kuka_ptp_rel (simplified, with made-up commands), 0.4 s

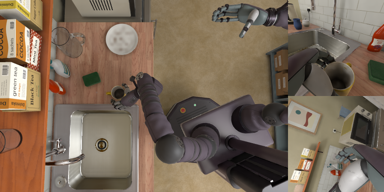R joints -13 -3 -2 101 65 52 19, 499 -18 1352, -15 98 12, 92 19 -34, 114, tips 15 -24 137, 21 109 141, 4 109 141, -13 110 136, -28 111 118. L joints 35 16 23 117 88 -69 0, 491 483 948, 53 35 -77, 56 -83 0, 91, tips 15 11 140, 21 -96 141, 4 -95 140, -12 -97 136, -28 -98 121. Torso joints 499. Camera 319 402 2048, 9 -4 -100, -40 -92 0

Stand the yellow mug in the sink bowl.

L: GRIP(80.3)
L: SET_thumb({thumb_x 0.4, thumb_y -6.0, thumb_z 0.1})
L: SET_index({index_x 0.0, index_y 7.6, index_z 0.0})
L: SET_middle({middle_x 0.0, middle_y 6.7, middle_z 0.0})
L: SET_ring({ring_x 0.1, ring_y 7.4, ring_z 0.0})
L: SET_little({little_x 0.1, little_y 7.4, little_z -0.4})
